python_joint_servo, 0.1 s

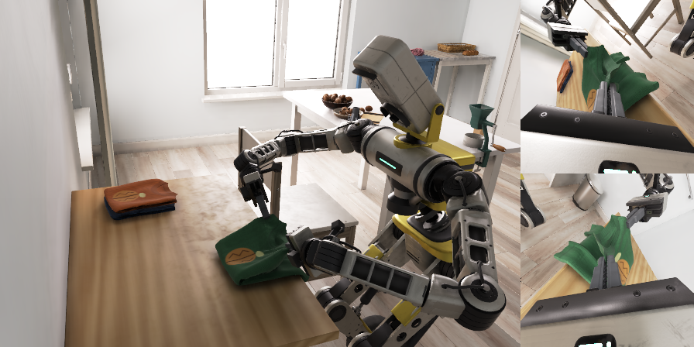R joints 56 55 -59 103 -56 57 -129, 436 -89 88, 0 90 -45, 39 41 83, 4. L joints 56 54 -59 104 -56 57 -128, 433 81 89, -1 -90 -44, -38 41 -83, 4. Torso joints 226. Base. Camera 859 933 710, -33 -85 -41, -94 35 3
right.servo_j([0.982, 0.952, -1.028, 1.802, -0.971, 0.989, -2.244])
right.gripper.move(0.004)
left.servo_j([0.983, 0.936, -1.028, 1.809, -0.979, 0.988, -2.231])
left.gripper.move(0.004)
torso.move(0.226)
base.move(0.000, 0.000, 0.000)

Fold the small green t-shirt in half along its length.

right.servo_j([0.953, 0.972, -1.031, 1.849, -1.011, 0.969, -2.311])
right.gripper.move(0.001)
left.servo_j([0.959, 0.958, -1.033, 1.861, -1.027, 0.966, -2.286])
left.gripper.move(0.000)
